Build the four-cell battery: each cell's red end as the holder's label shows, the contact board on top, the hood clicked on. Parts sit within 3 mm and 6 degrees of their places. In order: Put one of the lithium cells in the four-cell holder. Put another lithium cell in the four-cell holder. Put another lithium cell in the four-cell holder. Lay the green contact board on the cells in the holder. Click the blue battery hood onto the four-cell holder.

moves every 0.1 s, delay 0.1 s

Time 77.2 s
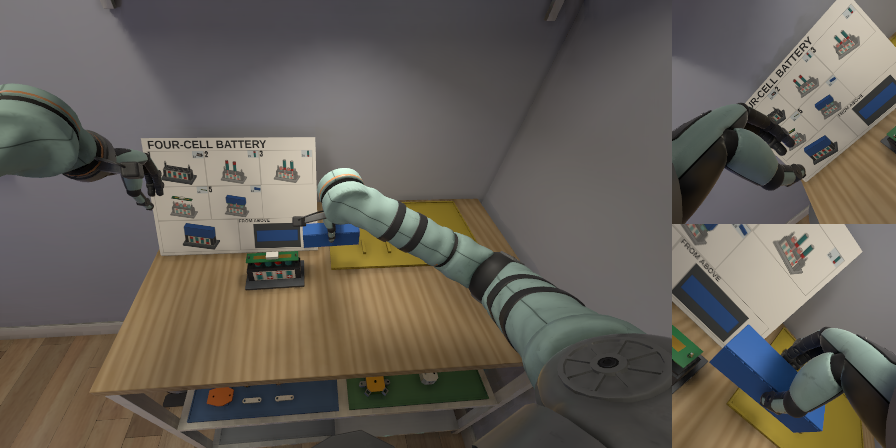C544 R497617364501600500491501600030t512518604i518561605m503562605e564597320 L426580346501600505510505401022t512478604i518443605m503443606e392529254 E474540

R449498489
R453500489501499501500
R459503490
R473507493
R487510497
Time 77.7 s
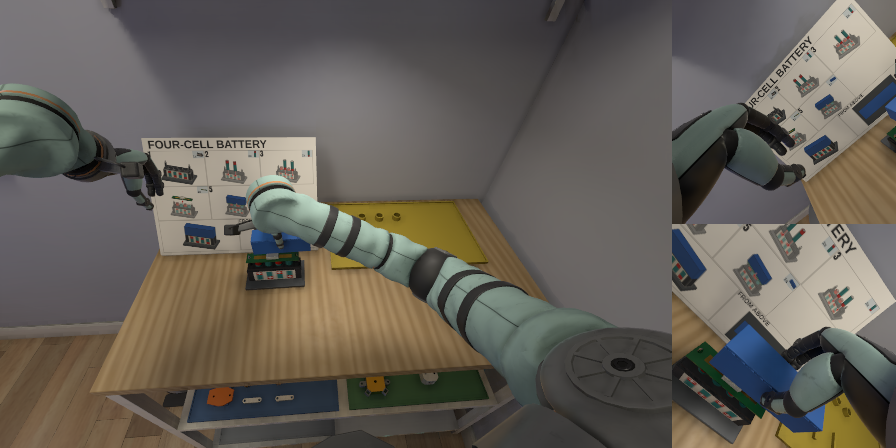C544 R472618359500600500491500600030t512518604i518561605m503562605e544597320 L426580346501600505510505401022t512478604i518443605m503443606e393529254 E474540

R496506499
R500501499
Rt504526492m501491497
hold
hold
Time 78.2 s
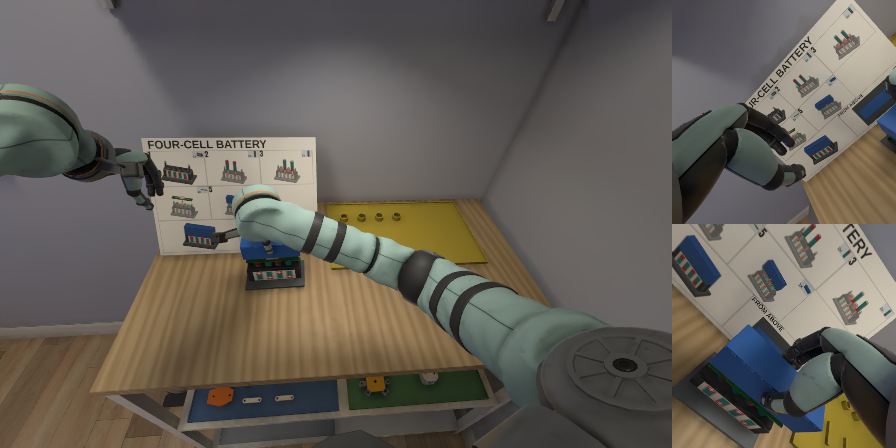C544 R469621358500600500491500600030t513518604i518561605m503561605e543597319 L426580346501600505510505401022t512478604i518443605m503443606e392529254 E474540

hold
R502498499
hold
R502499499
hold
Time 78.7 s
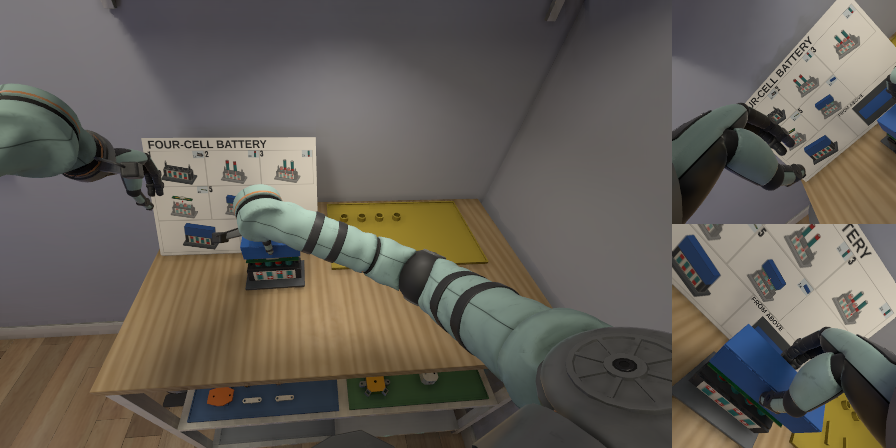C544 R470621358500600500491500600030t513518604i518561605m504561605e543597319 L426580346501600505510505401022t512478604i518443605m503443606e393529254 E474540

hold
hold
R500503499500500501500
R499508499
R499512499
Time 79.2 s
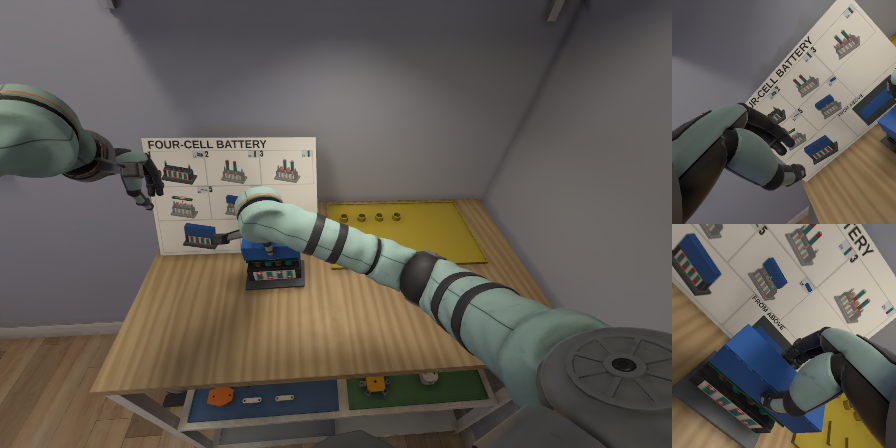C544 R470623358499600500491500600030t513518604i518561605m504561605e544598319 L426580346501600505510505401022t512478604i518443605m503443606e393529254 E474540

R500514498
R501513498
R501510499
R501505499
hold
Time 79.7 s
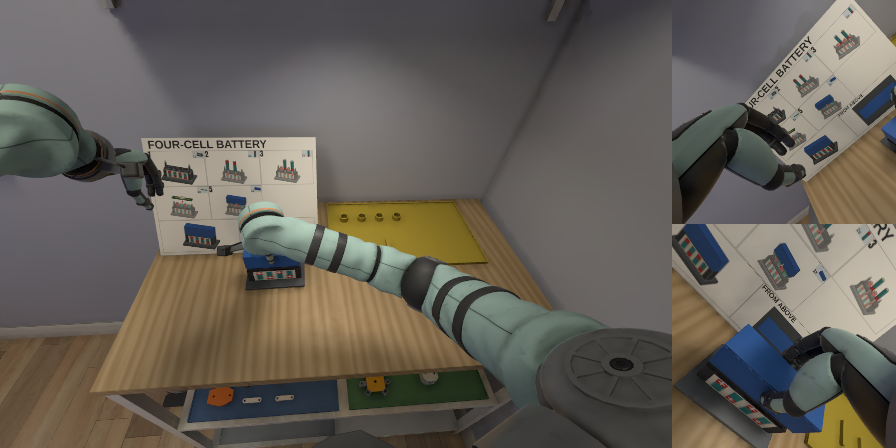C544 R470630358499600500491500600030t513518604i518561605m504561605e544600318 L426580346501600505510505401022t512478604i518443605m503443606e393529254 E474540

hold
hold
R500501499
R500503500500500501500
R500503499
R501502499
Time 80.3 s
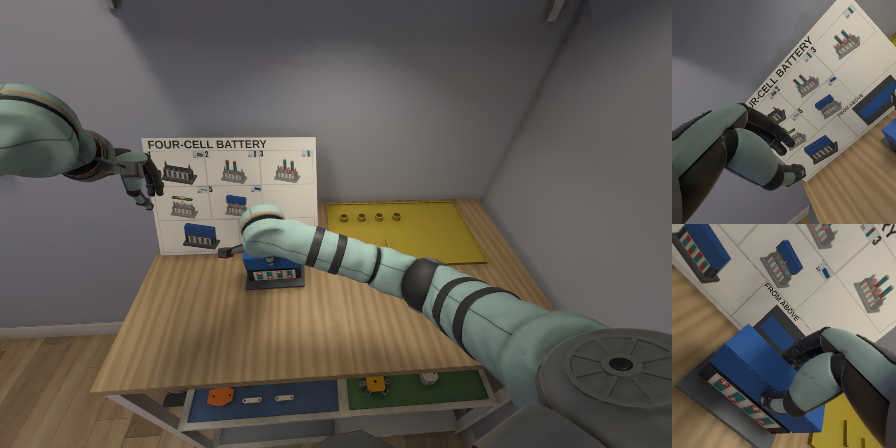C544 R469632358498600500491500600030t513518604i518561605m504561605e545600317 L426580346501600505510505401022t512478604i518443605m503443606e393529254 E474540

R501501499
hold
hold
hold
R501501499t502531489i499479494m500490497
R501504499t503532488i499478493
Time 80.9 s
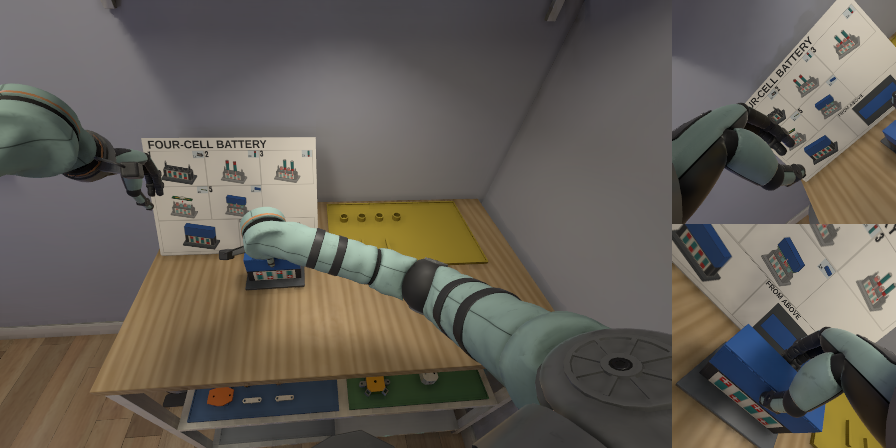C544 R469632358498600500491500600030t513518604i518560605m504561605e545600317 L426580346501600505510505401022t512478604i518443605m503443606e393529255 E474540

R501506499
R501508499
R501509499
R500509499
R501509499
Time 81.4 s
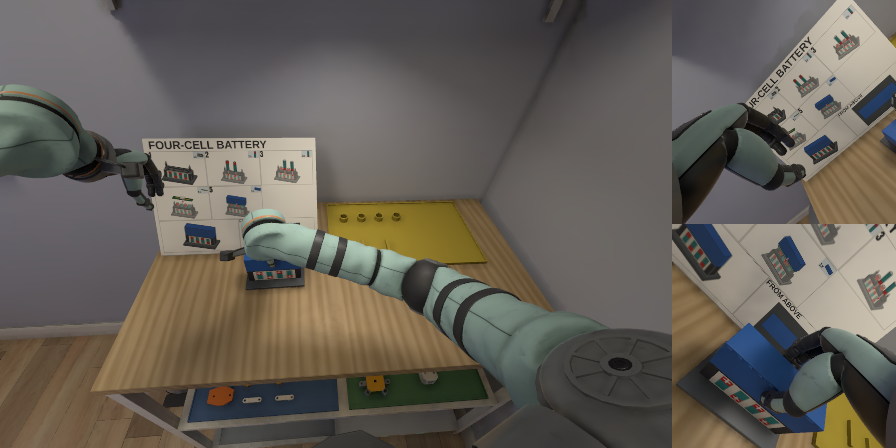C544 R469633359498600501491499600030t513519604i519560605m504561605e544601318 L426580346501600506510505401022t512478604i518443605m503443606e392529256 E474540

Re501499501
hold
hold
R501504499
R501499499
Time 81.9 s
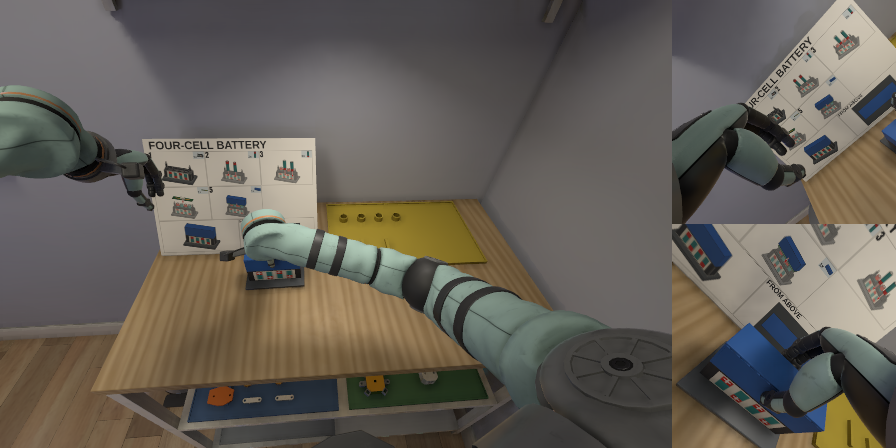C544 R469633359498600501491499600030t513519604i519561605m504561605e545600319 L426580346501600506510505401022t512478604i518443605m503443606e392529256 E474540

R501497499
R501495499
R501495499
hold
hold
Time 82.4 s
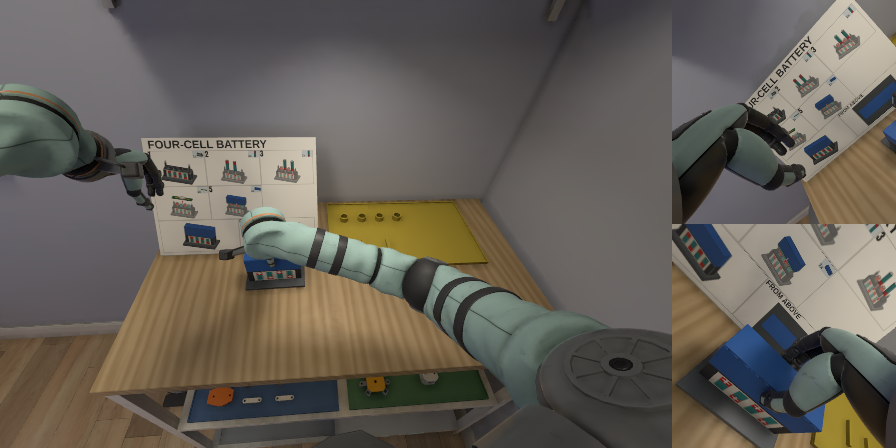C544 R469632358498600500491500600030t513518604i519560605m504561605e545600317 L426580345501600505510505401022t512478604i518443605m503443606e393529254 E474540

hold
R500497499t502525492i498484496m500492498
R500499499t500509498i499494499m500497499
Rt500499500i500501500m500501500
R501496499t500499500i501501500m500501500
R501488499t500498500i501502500m500502500
R502478499t500498500i500502500m500502500
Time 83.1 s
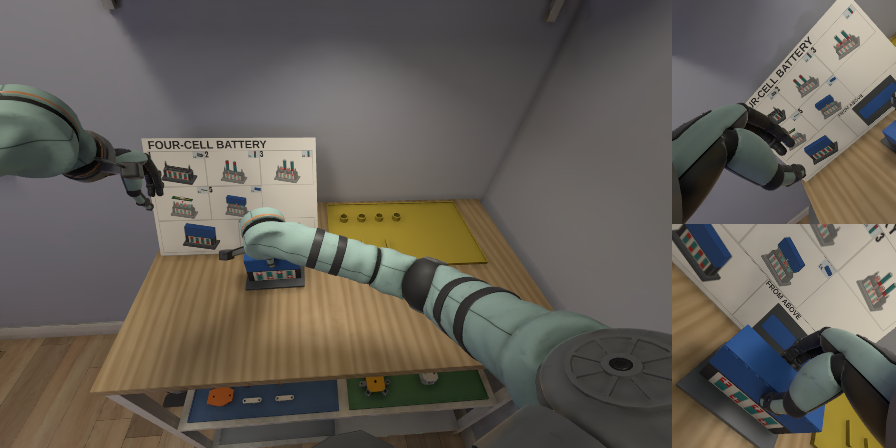C544 R469632358498600500491500600034t513516605i519563606m504563605e545600318 L426580346501600505510505401022t512478604i518443605m503443606e393529254 E474540

R507467502t500494500i500505500m500506500
R515460506t500493500i500507500m500507500e506488509
R526462512t500495500i499504500m500504500e515487511
R535468516t500498500e523489510
R537473516
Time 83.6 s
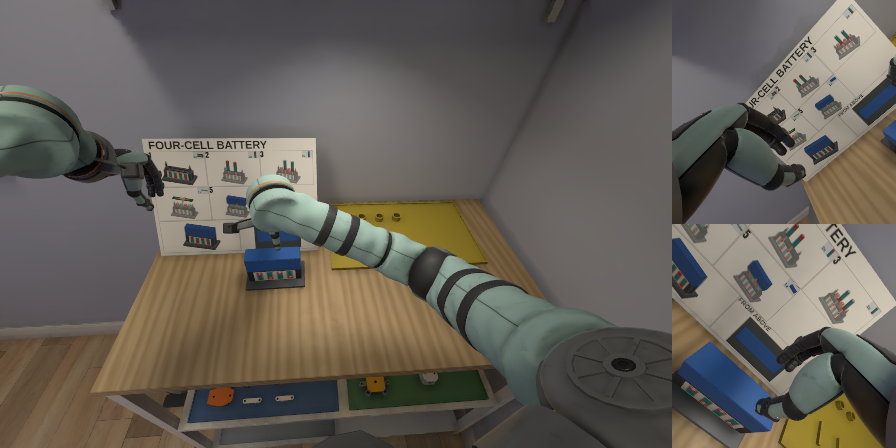C544 R478614363498600500490500600047t513509605i518569606m504569605e552595322 L426580346501600506510505401022t512478604i518443605m503443606e393529255 E474540

R534477515 L501498499
R526483512
R516488507
R508493503
hold
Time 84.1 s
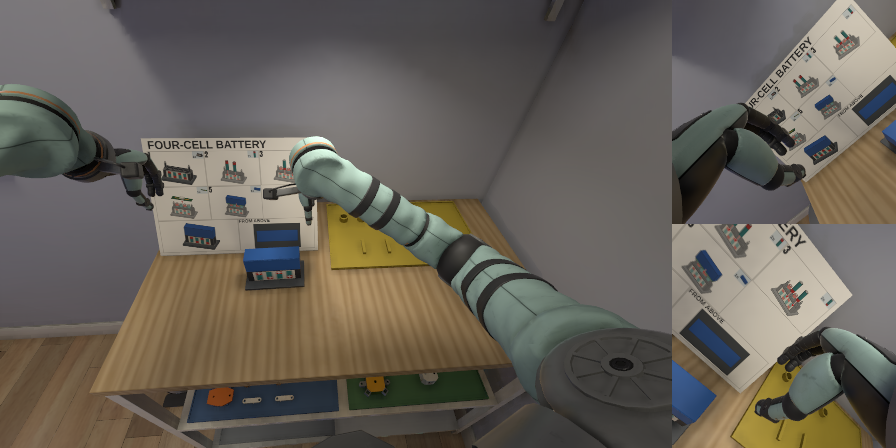C544 R491605369498600500490500600047t513509605i518568606m504569605e560591324 L426580346501600505510505401022t512478604i518443605m503443606e392529254 E474540

hold
Rt500501500
hold
hold
hold
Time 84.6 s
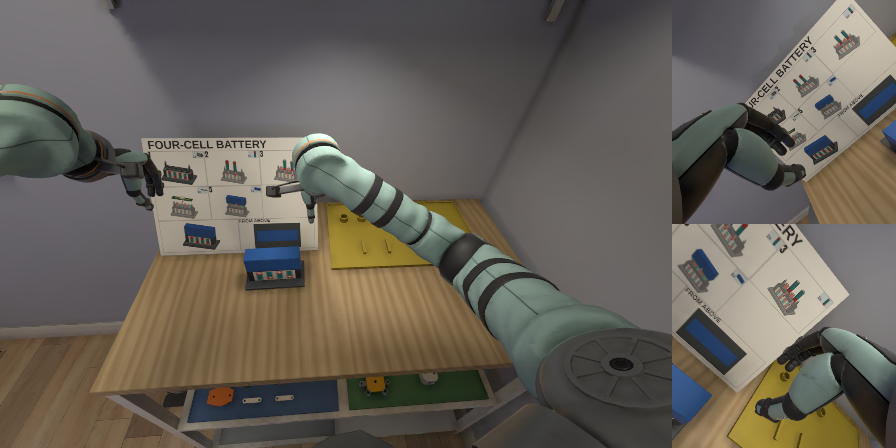C544 R492605370498600500491500600046t513510605i518568606m504569605e560591324 L426580346501600505510505401022t512478604i518443605m503443606e392529254 E474540

hold
hold
hold
hold
hold
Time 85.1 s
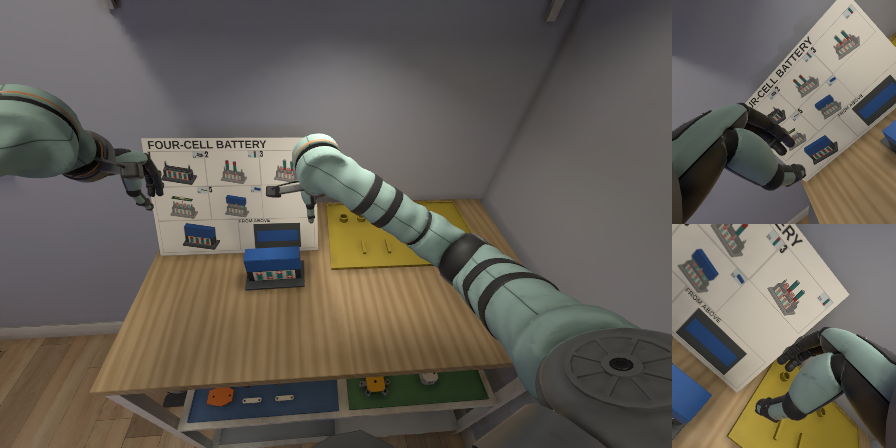C544 R492605370498600500491500600046t513510605i518568606m504569605e560591324 L426580346501600505510505401022t512478604i518443605m503443606e392529254 E474540

done
